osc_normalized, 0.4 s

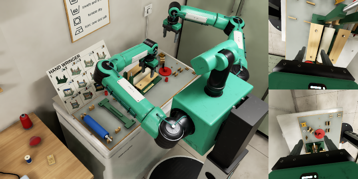R 604 -359 241, 1 0 -100, -99 -12 -1, 76. L 529 -86 149, 1 0 -100, 99 12 1, 55. Camera -268 775 1267, 49 -46 -74, -67 -74 2

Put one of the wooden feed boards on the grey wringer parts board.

[0.002, -0.001, 0.001, 0.000, 0.000, 0.000, -0.38, 0.000, 0.005, -0.098, 0.000, 0.000, 0.000, 0.00]
